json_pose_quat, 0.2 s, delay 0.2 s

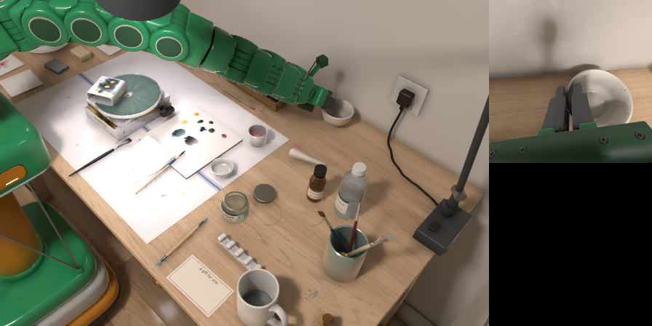R 531 848 805, 13 76 -64, 98 0 20, 11. Camera 1038 -17 1600, -47 49 -74, 71 71 2
{"arm": {"position": [0.531, 0.848, 0.805], "rotation": [0.231, -0.608, -0.670, -0.359], "gripper": 0.011}}

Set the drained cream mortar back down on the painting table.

{"arm": {"position": [0.531, 0.847, 0.795], "rotation": [0.230, -0.607, -0.671, -0.360], "gripper": 0.000}}
